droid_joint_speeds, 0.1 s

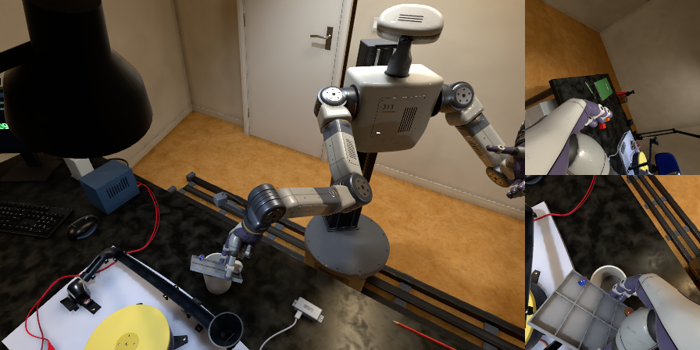R joints 65 -1 57 81 111 93 -59, 547 -603 150, 57 -42 -71, -81 -12 -57, 85, tips 15 -6 125, 24 94 126, 6 94 126, -10 43 56, -22 42 51. L joints 32 36 -8 134 -115 64 -67, 488 92 367, 12 -99 4, -93 -10 36, 96, tips 15 12 123, 21 -106 124, 4 -106 125, -13 -107 122, -28 -104 102. Torso joints 596. Camera 997 -547 810, -78 7 -63, 10 100 -1

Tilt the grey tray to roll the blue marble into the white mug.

[-0.13, -0.07, -0.07, 0.30, 0.26, -0.06, -0.11, 0.26, 0.000, 0.000, 0.000, 0.000, 0.000, 0.000, 0.000, 0.000, 0.000, 0.000, 0.000, 0.000, 0.000, 0.000, 0.000, 0.07, 0.00, -0.01, -0.01, 0.01, 0.04, 0.04, 0.00, 0.000, 0.000, 0.000, 0.000, 0.000, 0.000, 0.000, 0.000, 0.000, 0.000, 0.000, 0.000, 0.000, 0.000, 0.000, -0.019]
